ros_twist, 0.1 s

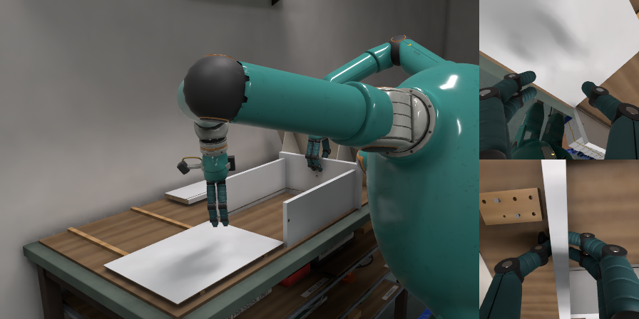R 439 -217 122, -1 -2 -100, 3 100 -2, 9, tips 0 -12 145, 12 15 146, -12 15 146. L 391 298 132, 5 -15 -99, 62 -77 14, 60, tips 0 39 145, 12 -38 147, -12 -38 146. Base. Camera -258 976 480, 64 -73 -24, -76 -65 -3

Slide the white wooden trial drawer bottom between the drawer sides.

right_twist: {linear: {x: 0.000, y: 0.000, z: 0.000}, angular: {x: 0.00, y: 0.00, z: 0.00}}
right_gripper: {position: 0.000}
right_thumb: {thumb_x: 0.000, thumb_y: 0.000, thumb_z: 0.000}
right_index: {index_x: 0.000, index_y: 0.000, index_z: 0.000}
right_middle: {middle_x: 0.000, middle_y: 0.000, middle_z: 0.000}
left_twist: {linear: {x: 0.074, y: 0.231, z: -0.027}, angular: {x: -0.12, y: -0.04, z: -1.04}}
left_gripper: {position: 0.060}
left_thumb: {thumb_x: 0.000, thumb_y: 0.000, thumb_z: 0.000}
left_index: {index_x: 0.000, index_y: 0.000, index_z: 0.000}
left_middle: {middle_x: 0.000, middle_y: 0.000, middle_z: 0.000}
cmd_vel: {linear: {x: 0.000, y: 0.000}, angular: {z: 0.00}}
